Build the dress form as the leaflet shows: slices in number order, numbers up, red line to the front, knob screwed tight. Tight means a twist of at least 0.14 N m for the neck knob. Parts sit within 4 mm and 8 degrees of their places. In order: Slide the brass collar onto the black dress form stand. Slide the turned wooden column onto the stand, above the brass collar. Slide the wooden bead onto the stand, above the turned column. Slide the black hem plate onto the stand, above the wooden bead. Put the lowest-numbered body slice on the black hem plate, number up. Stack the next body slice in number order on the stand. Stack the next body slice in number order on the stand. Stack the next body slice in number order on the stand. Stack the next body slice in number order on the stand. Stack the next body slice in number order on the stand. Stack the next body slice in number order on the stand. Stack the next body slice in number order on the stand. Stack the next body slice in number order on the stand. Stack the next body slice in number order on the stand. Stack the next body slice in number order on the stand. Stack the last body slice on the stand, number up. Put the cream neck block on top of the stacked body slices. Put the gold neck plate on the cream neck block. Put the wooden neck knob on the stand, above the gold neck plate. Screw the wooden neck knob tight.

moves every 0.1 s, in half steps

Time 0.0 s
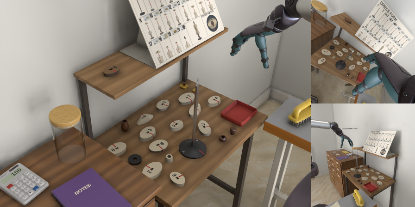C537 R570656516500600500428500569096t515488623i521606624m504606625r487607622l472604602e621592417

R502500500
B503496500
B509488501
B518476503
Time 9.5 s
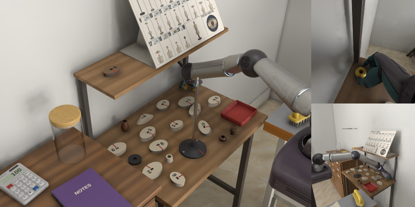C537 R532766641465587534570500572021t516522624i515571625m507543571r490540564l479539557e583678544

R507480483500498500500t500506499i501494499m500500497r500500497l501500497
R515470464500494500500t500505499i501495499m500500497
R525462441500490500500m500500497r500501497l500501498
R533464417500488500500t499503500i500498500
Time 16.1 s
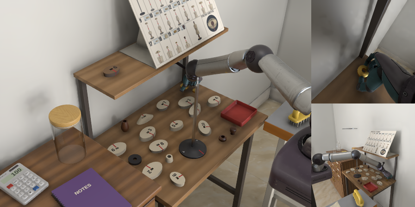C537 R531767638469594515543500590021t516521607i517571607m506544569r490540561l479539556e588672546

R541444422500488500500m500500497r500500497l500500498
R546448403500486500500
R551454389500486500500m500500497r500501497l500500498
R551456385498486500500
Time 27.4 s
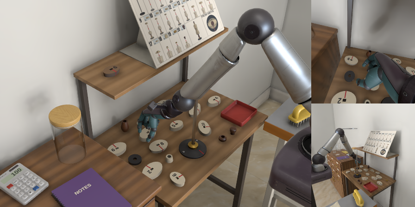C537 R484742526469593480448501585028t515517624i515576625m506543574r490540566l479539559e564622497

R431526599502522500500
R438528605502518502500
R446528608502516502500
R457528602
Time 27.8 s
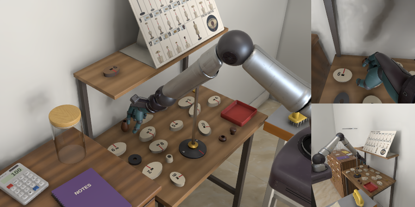C537 R472747544466593484459501591028t515517624i515576625m506543574r490540566l479539559e551635490

R468526588502506500500
R479520571
R488514555
R494508533
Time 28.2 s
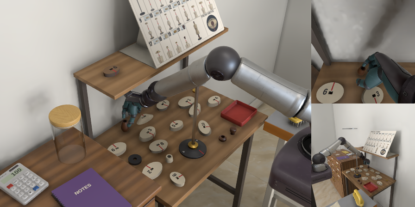C537 R467751556466593485461500592028t515517624i515576625m506543574r490540566l479539559e545647492

R499504514500502502500
hold
R504498501
hold
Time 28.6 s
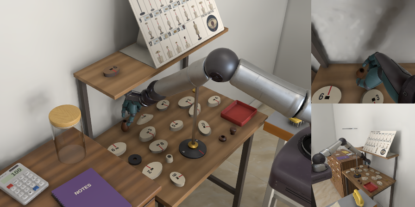C537 R466751559465593485461500592028t515517624i515576625m506543574r490540566l479539559e545648493

R502500502
R499508508
R496516513
R497526516
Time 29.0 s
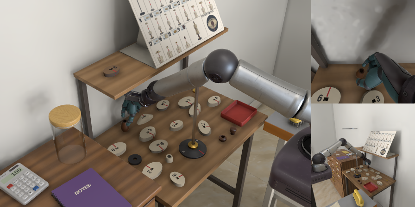C537 R466753561465593485461500592028t515517624i515576625m506543574r490540566l479539559e544650494

R498532514
R501536508
R501534504
R502528500
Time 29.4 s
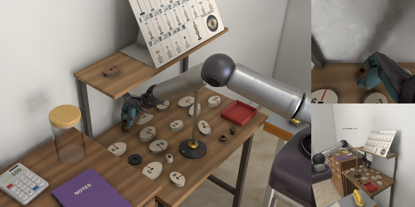C537 R465759562465593485461500592028t515517624i515576625m506543574r490540566l479539559e544655497

R502520500
hold
hold
hold
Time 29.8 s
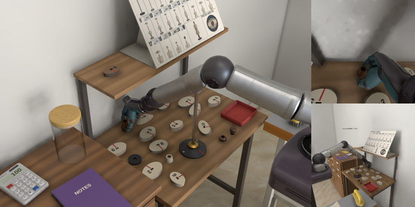C537 R465762562465593485461500592028t515517624i515576625m506543574r490540566l479539559e543657498

hold
Rt500506500i500496500
hold
Rt500506500i500496500
Rt500505500i500496500
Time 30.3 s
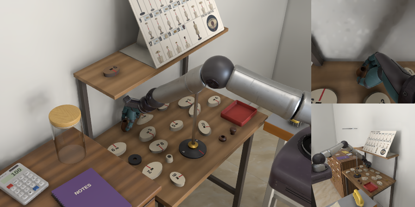C537 R465762562465593485461500592020t515523624i515573625m506543574r490540566l479539559e543657498

Rt500504500i500496500
Rt500501500i500496500
Rt501504499
Rt501510497i501491498m500500497r500501498l500500498
Rt501517495i502485496r500500497l501500497
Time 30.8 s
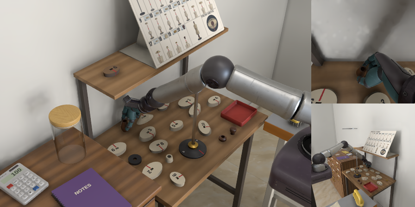C537 R465762562465593485461500592017t515525624i515571625m506543574r490540566l479539559e543657498

Ri502484496m500500497
R507492493t501516496i502484496m500500497r500500497l501501497
R511478484m500500497r500500497
R520464467i502484496m500500497l500500498
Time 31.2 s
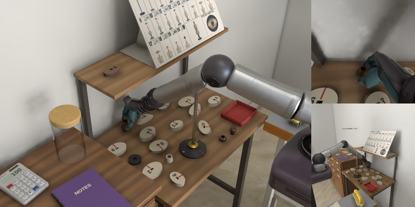C537 R466761561465593485462500592016t515526624i515570625m507543569r490540562l479540555e544655497

R532454449m500500497r500500497l500500498
R543448429
R555440412m500500497r500501497l500501498
R564434404
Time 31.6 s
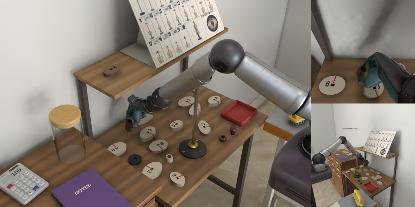C537 R472752550465593486462500592016t515526624i515570625m507543566r490540559l479540553e549640495

R568430405500498498500e559396476
R571424411500496498500m500501498r499501498l500501499e566400473
R573416424500494498500e571404466
R573406436498492500500e577406457
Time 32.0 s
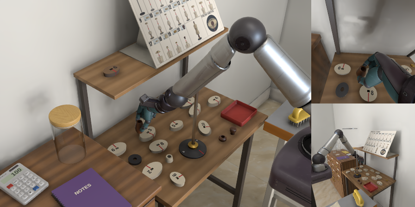C537 R483739534466593486460499592016t515526624i515570625m507544564r490542557l478541552e561622491

R572396450498490500500m500501499r500502499l500501499
R571388466498490500500
R569382480500490500500
R564380493498490500500
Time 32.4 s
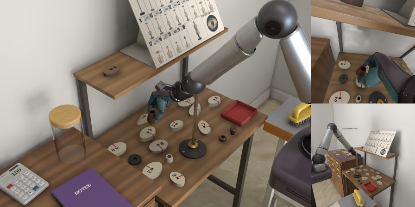C537 R495720527466593484455499589017t515526624i515570625m507545563r490543556l478542551e576606480

R562378503498492500500
R561376513
R560376519
R556376528500508500500
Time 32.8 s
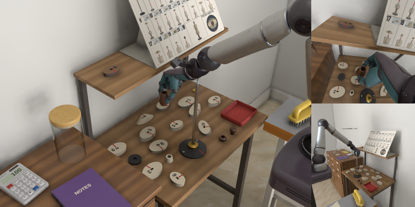C537 R505698527467593482452499588017t515526624i515570625m507545563r490543556l478542551e590598466

R552380536500518498500
R550396538500530498500
R548418535498540500500
R552442526500544500500e502512423
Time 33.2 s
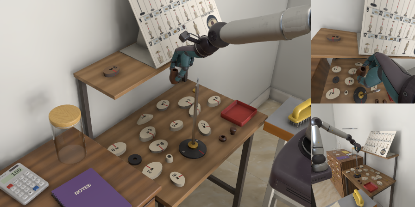C537 R514680533465593487466500594017t515526624i515570625m507545563r490543556l478542551e598596455

R558458515500546500500
R566470504500546500500
R572480495500542500500
R571488490502534500500
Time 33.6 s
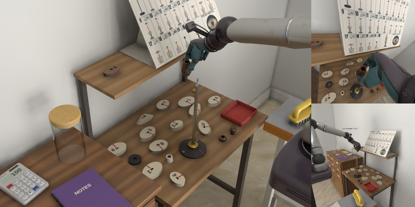C537 R525675535463593497492500600017t515526624i515570625m507545563r490543556l478542551e597600441

R561492487502524500500
R545494490500516500500
R525496494
hold
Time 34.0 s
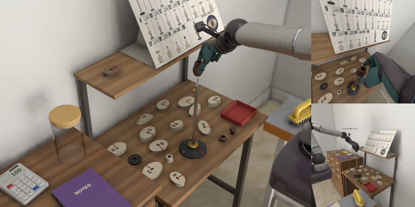C537 R533674533462593501504500600017t515526624i515570625m507545563r490543556l478542551e598603432

hold
hold
R502504500502500498500
R504512501
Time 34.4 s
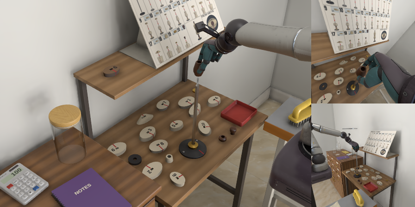C537 R533675533463593502504500600017t515526624i515570625m507545563r490543556l478542551e598603431

R504520501
R504524503t500516496i503483496
R502528502
R502532500
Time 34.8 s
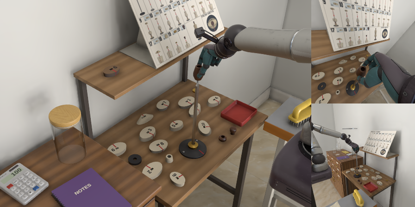C537 R533679533463593502504499600017t514526624i516570625m507545563r490543556l478542551e596603432

R502536500
R504542501
R504556501
R502568500
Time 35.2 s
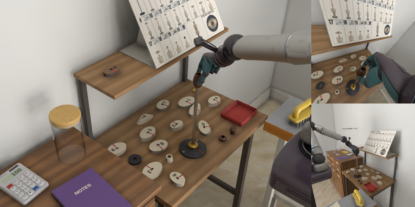C537 R533688533463593502504499600017t514526624i516570625m507545563r490543556l478542551e594603434

R502586500
R502600500
R504612501
R504618501t502516496i501484496
